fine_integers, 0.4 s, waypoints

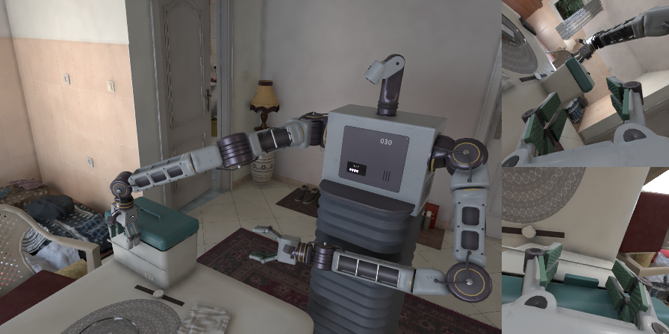R 614 -698 885, 1 -15 -99, 5 -99 15, 85. L 380 -265 933, 32 -95 0, -27 -9 96, 80. Camera 1217 333 1612, -74 -56 -36, -61 79 3
61385,-69773,88471,29928,695,115,8516,37954,-26452,93309,15892,249,4804,7977

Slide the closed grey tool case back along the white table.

62542,-70193,96399,29822,1086,59,8515,37960,-26483,93306,15887,244,4802,7977
